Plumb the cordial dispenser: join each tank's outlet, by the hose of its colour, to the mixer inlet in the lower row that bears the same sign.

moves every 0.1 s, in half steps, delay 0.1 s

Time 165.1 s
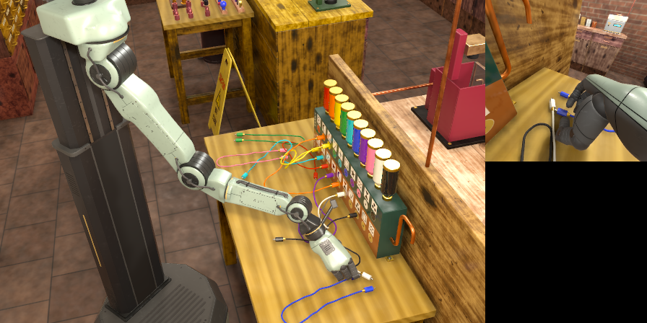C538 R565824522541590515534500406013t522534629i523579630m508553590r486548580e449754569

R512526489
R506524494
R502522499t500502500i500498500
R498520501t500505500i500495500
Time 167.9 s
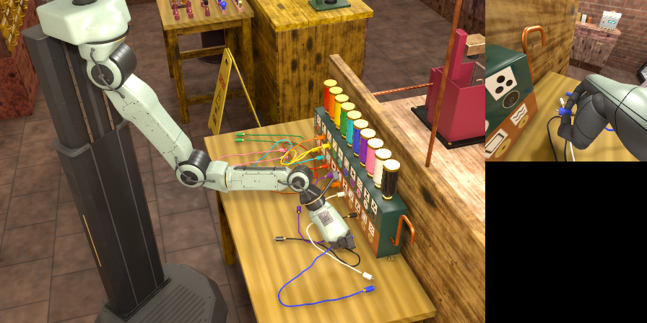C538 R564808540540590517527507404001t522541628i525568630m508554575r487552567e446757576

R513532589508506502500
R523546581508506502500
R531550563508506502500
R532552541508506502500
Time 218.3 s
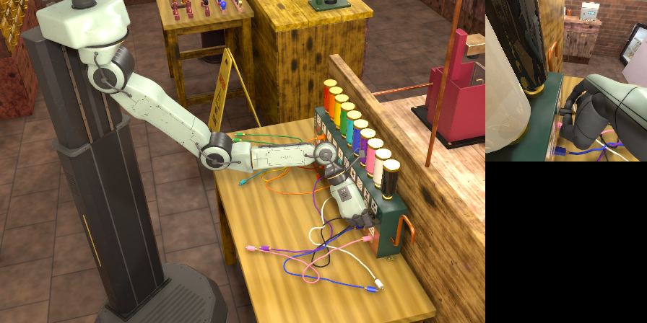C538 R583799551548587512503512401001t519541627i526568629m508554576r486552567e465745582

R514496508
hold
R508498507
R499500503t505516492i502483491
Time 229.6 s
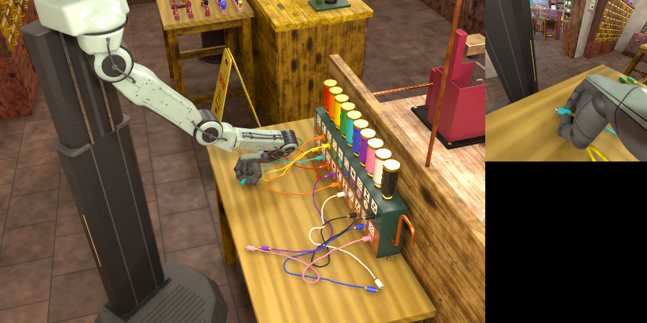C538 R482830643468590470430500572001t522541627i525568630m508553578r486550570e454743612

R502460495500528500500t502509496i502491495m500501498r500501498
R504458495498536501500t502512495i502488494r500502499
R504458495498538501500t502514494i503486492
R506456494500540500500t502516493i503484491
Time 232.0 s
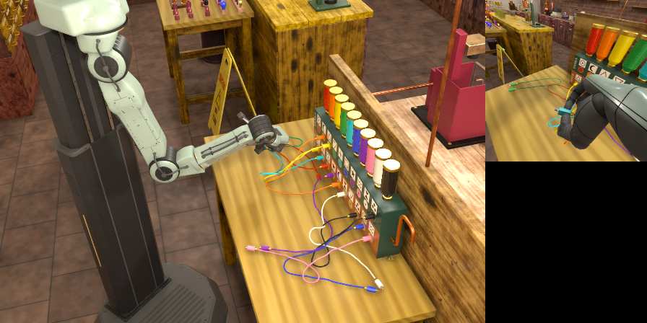C538 R505783633469590532579506561001t523541628i526568630m508554576r486552567e420761589

R537490484498538501500t503516492i500485491
R537492484497538499500
R537494484499538498500
R538498486500538500500t503518491i499483489m500500501
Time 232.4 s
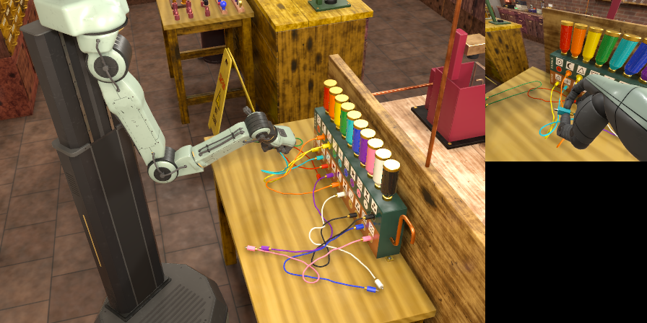C538 R513781630479590539593507535002t523540628i529568630m508554575r486552567e419762589

R538500486500538500500t504520489i499481487
R538502486498540501500
R538504486498540501500t505520489i502482488
R538504486500538500500i504482490
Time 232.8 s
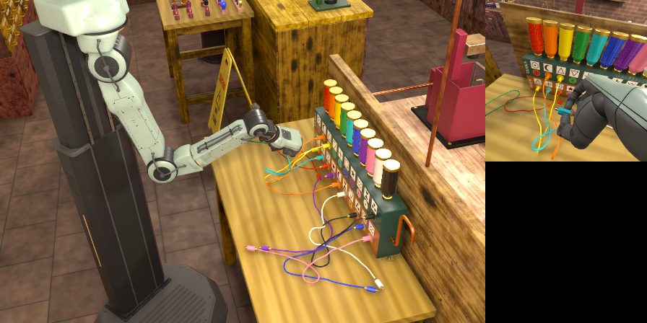C538 R522781626490590543600508506001t523541628i525568630m508554576r486552567e418762590

R537506488500538500500
R537508488498538501500
R537510488498538501500
R538510490500538500500
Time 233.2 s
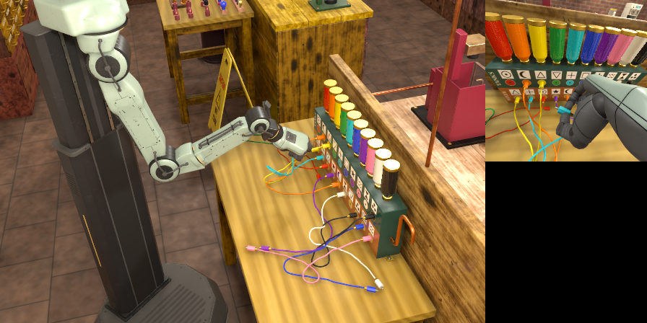C538 R531782624502590545597509477001t525541627i524568631m508554576r486552567e420761591

R536514491500538500500
R536516491498538501500
R536516491498538501500
R537516493500540500500t502519490i504481488
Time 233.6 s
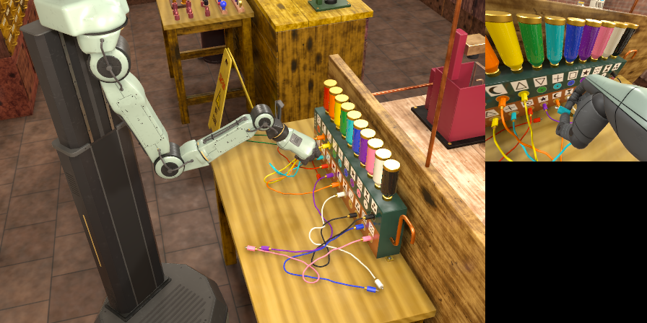C538 R540785621514590542586510450001t525541627i524568631m508554576r486552567e424760594

R537518496500540500500
R534520495500538500500
R533520498500538500500
R533522498500538500500
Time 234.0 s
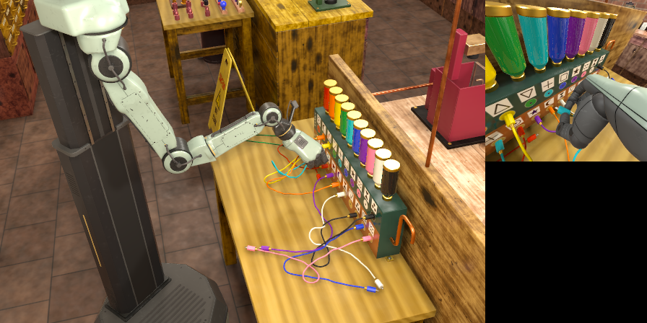C538 R549789620525589537567511427001t525541627i525568631m508554576r486552567e430758597

R534524499500538500500
R532526500500540500500
R527524503500538500500
R523520503501536502500
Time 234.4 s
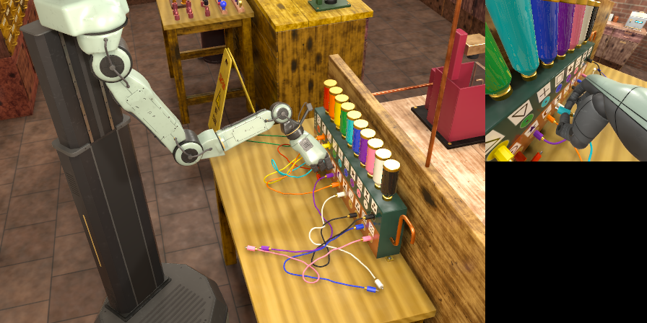C538 R557795619535589528542512410001t525541627i525568631m508554576r486552567e439753602

R516514505501532502500
R511510503500524500500
R505506502500512500500
R503502501500504500500t501518492i503482489
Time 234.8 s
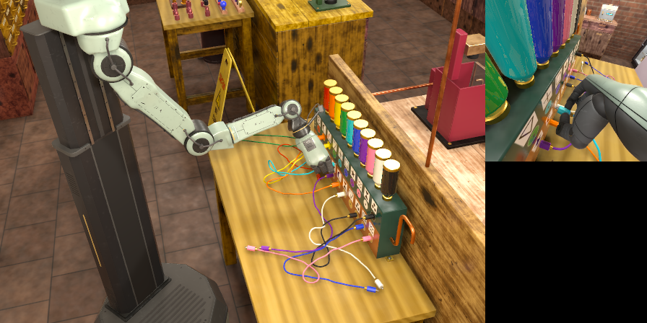C538 R561799620540589520520512403001t525541627i525568631m508554576r486552567e447748607

Rt501513494i503486491m500500499r500500499
Rt500509497i501490494m500501498
Rt501508497
Rm499500500
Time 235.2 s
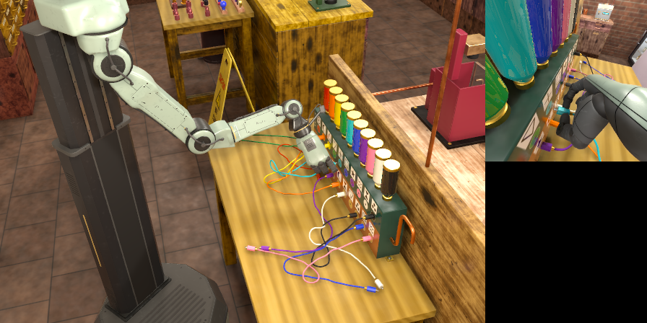C538 R561799620541589519518512402002t524540628i530568631m508554575r486552566e448748608

Ri501491495m500499501r500500501
hold
R501500502499510503500
R503502505496526505500
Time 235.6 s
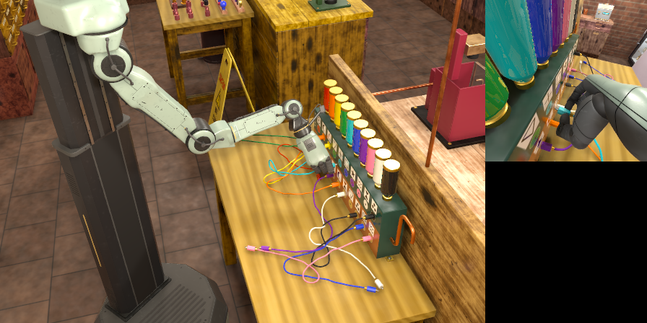C538 R561799620541589519518512402002t524540628i525568630m508554575r486552567e448748608

R507502508496526505500t502510496
R507502505t501509496
R505500502
R506498499
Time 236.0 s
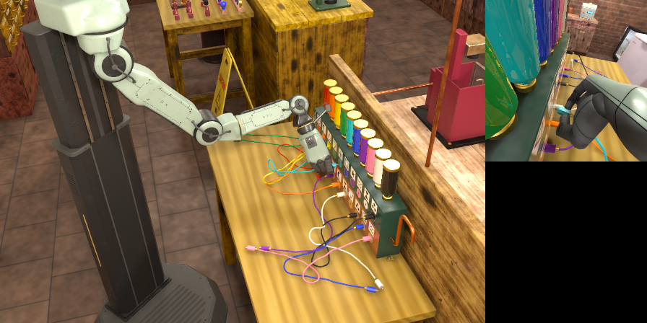C538 R563800621541591511503511401002t524540628i525568630m508554575r486552567e455742612

R507498501
R508500502
R508498502499500498500
R505494502500500496500
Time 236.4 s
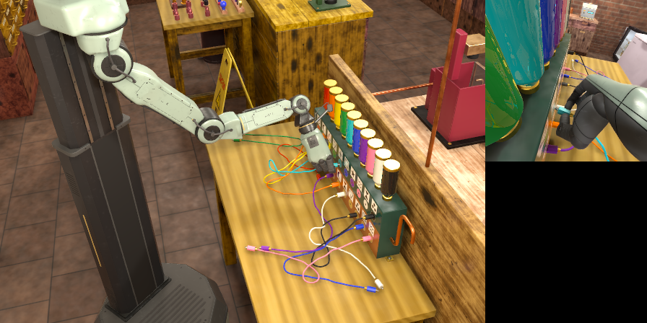C538 R564800621540591511503511401002t524540628i525568630m508554575r486552567e456741613

R505492502502500495500t502510496
R508494502502500495500t502512495i502488493
Rt502514494i503486492
R509496504501500497500t502516493i503484491
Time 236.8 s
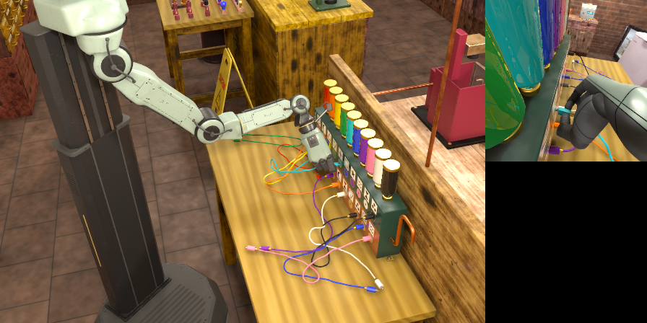C538 R565799621543589511503511401002t523540628i524569630m508554575r486552567e456741613

R512496505502500495500t503518491i504482489
R517496509502498495500t504519490i502480486
R519496510502498495500i502480487
R521496509
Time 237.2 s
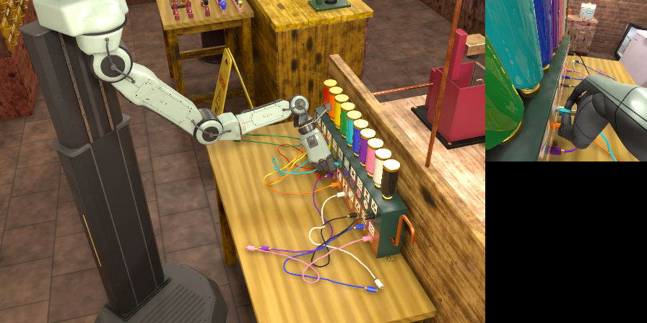C538 R565798621545588512503511401001t521541627i524569630m508554575r486552567e455741613

R521496509t503519490i504480488
hold
hold
hold
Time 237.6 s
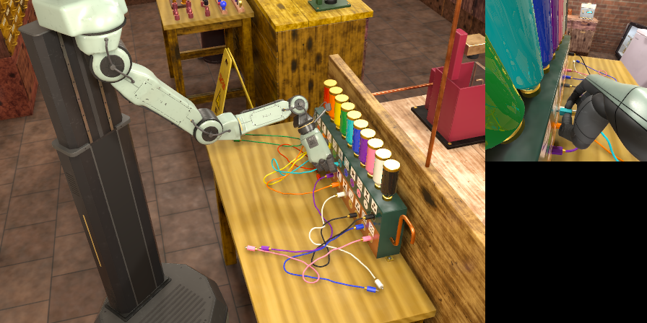C538 R565798621547588512503512401001t520542627i525569630m508554575r486552567e455742613

hold
R498498505
R479500500501496497500
R476506495501492493500
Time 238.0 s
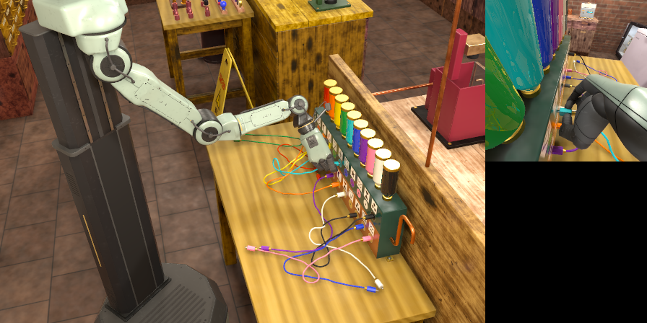C538 R565798621547587512504512401001t520542627i525569630m508554575r486552567e454742612

R484502493501488486500t504517491i503482489
R492498493500492488500t503513493i502486492
Rt502509496i501489495m500501499r500500499
Rt502508497i502491496
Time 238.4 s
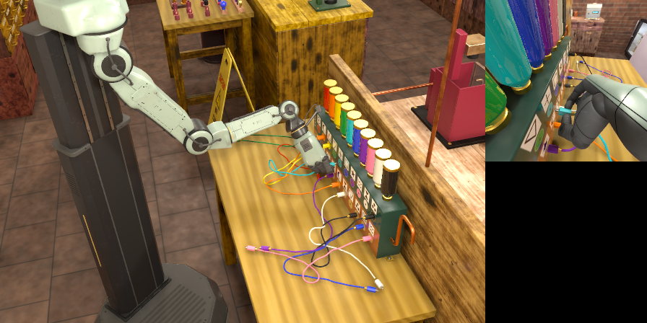C538 R562798620553584516511512401001t521541628i525569630m508554575r486552567e446749609

Rm500501500
Ri502491495m500499501r500500501
hold
R500498500501498502500
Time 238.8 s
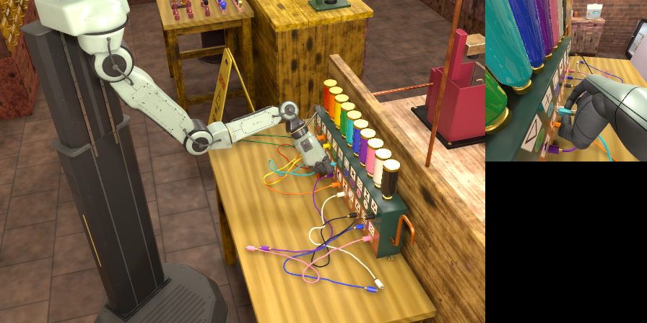C538 R562799621553583516511512401002t521541628i525569631m508555575r486552566e445749609

R505500502499498510500
R511498503498500517500
R511498503500500512500t502509495i502490494
R510500501500500504500
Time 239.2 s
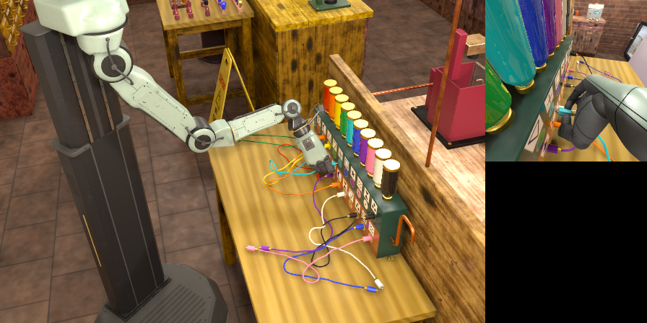C538 R563798621547587516511512401002t521541628i525569631m508554575r486552567e449746610

R507500501t501508496i501491495
R507498501
R507500501
R510500501
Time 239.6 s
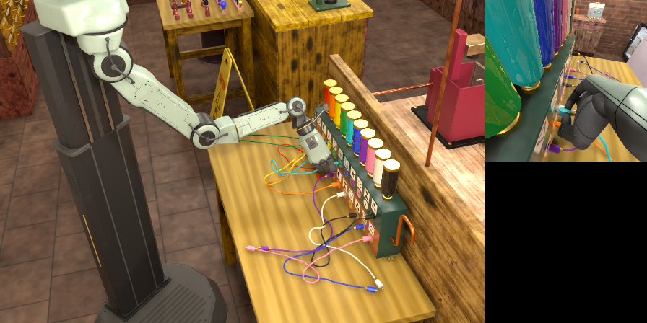C538 R565798621545588516510512401002t521540627i525569630m508554575r486552567e452744611

Rt502510496i502490495
R508498502500502500500t502512495i502488494
R511498503t503514494i503486492
R512498505500502500500t503516493i503484491
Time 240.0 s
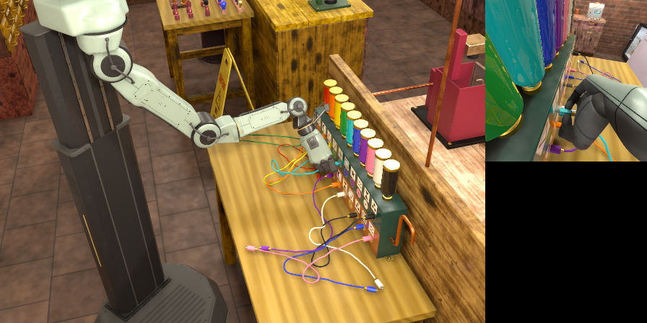C538 R565799621545588515510512401002t520540627i524569630m508554575r486552567e453743611

R512500505t505518492i504482490
R514498508t505519491i502481489
R515498510500500500500t505519490
R517498509
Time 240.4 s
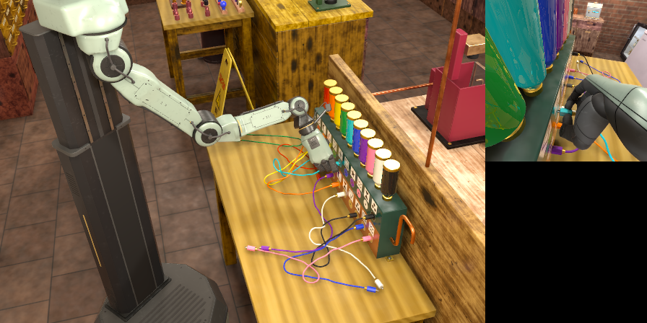C538 R566799621545588515508512401001t519541627i525569630m508554575r486552567e454742612

R518498508500500500500
R519498510
R522498511500500500500
R525498511
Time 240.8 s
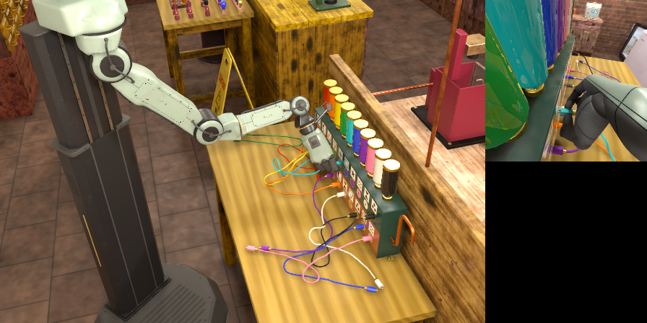C538 R567799621545588514507512401000t518542627i525569630m508554575r486552567e456741612

hold
hold
hold
R507500505
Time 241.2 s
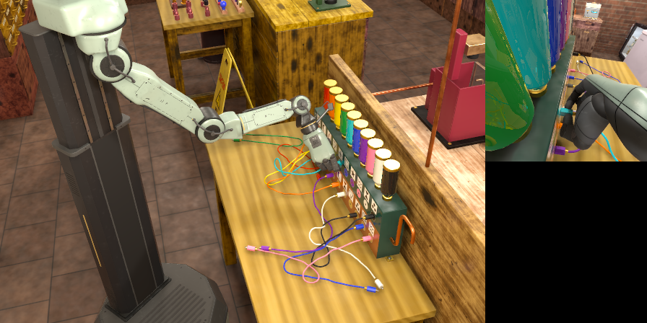C538 R568798622545588514507512401000t518542627i525569630m508554575r486552567e457740613

R499500503t505514493i502485492
R499502503t501505498i501494498
R501500502t498500500i498500500
Rt498500499
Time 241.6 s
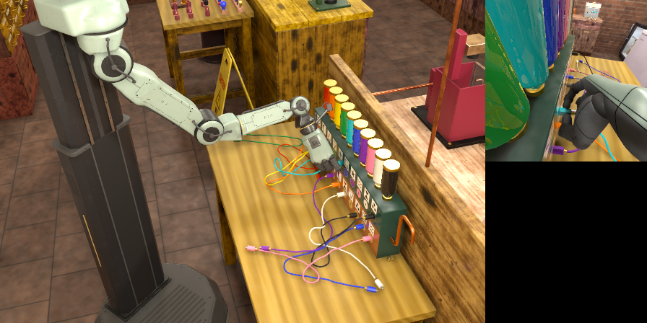C538 R567799621545588514507512401001t520541627i528569630m508554575r486552567e455742612

Rt499499499i499500499
R501500502500500500500i500500499
Rt500497499i500502499
Rt501494502i499506500m500499504r500498503
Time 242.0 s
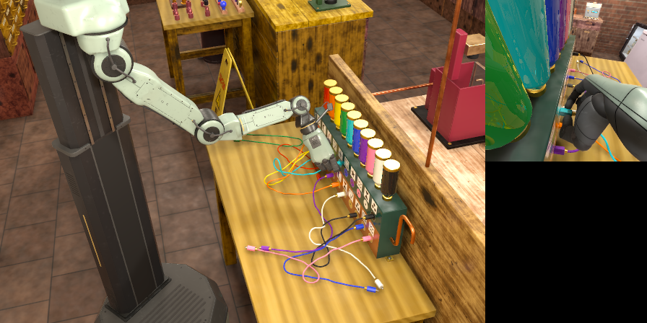C538 R567799622545588514507512401004t518539627i525571630m508554575r486552567e456741612

Rt502495501i498507500m500499507r500499506
Rt503498502m500501508r500499506
Rt503501501i499501501m500500507r500499507
Rm500500507r500499505
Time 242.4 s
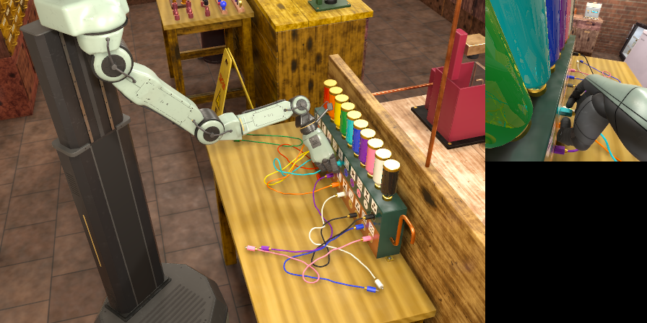C538 R567798622545588514507512401012t520534628i523578630m508554583r486551573e456741612

Rt501501500r500498505
hold
Rm499500501
hold
R492494498r500500501
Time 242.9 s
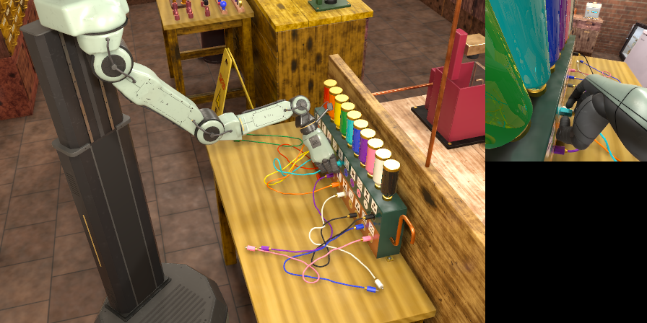C538 R567798622545588514507512401011t522535629i523577631m508553589r486548579e456741612

R482484496500498500500m500500501
R472476495499492503500
R464474497498484505500
R462474505498474508500
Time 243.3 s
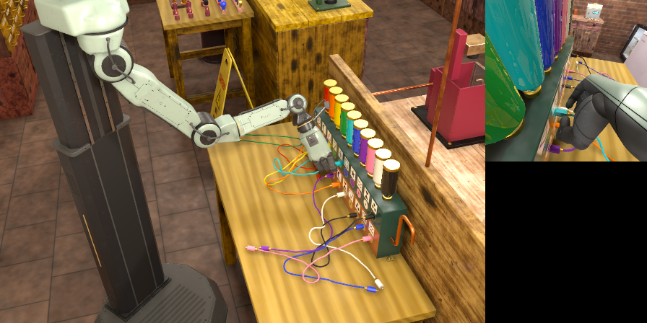C538 R564795621544588515510512401010t522536629i523577631m508553589r486548580e452745611

R458476515496466509500t500501500i500498500
R457480522494464510500t500501499i500498499r500500499
R458484528494464510500t501504498i501496498m500500497r500500497
R461486533494464510500t501500500i500499500m500499500r501500500
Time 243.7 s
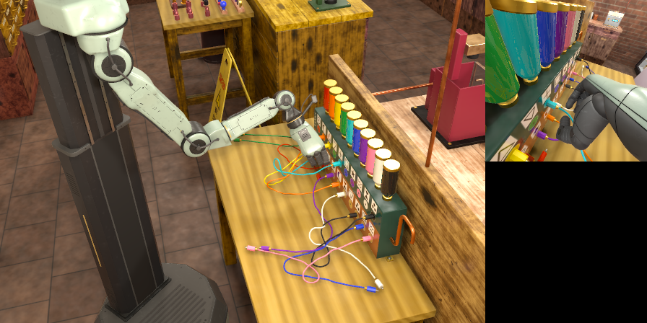C538 R554790624534592522532510406009t522536629i523576631m508553590r486548580e443751607

R462488535494466510500t500501500i500498500m500500499r501500500
R465488536493466508500t500499501i500501501m500500502r500500502
R466490537493464508500
R469492543493464508500
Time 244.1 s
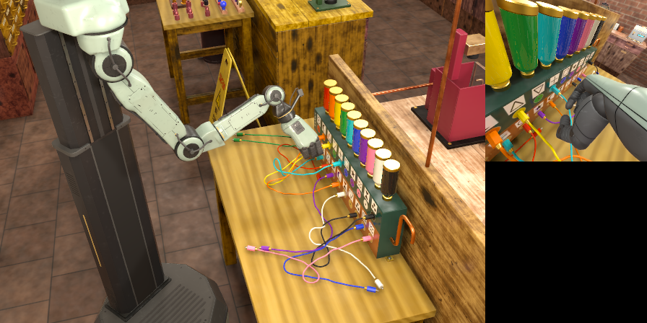C538 R545787632521595524555509417007t523538628i524574630m508552588r487548579e437754607

R473492545492464507500
R476496548491466508500
R482496549490466506500
R485498552491464505500
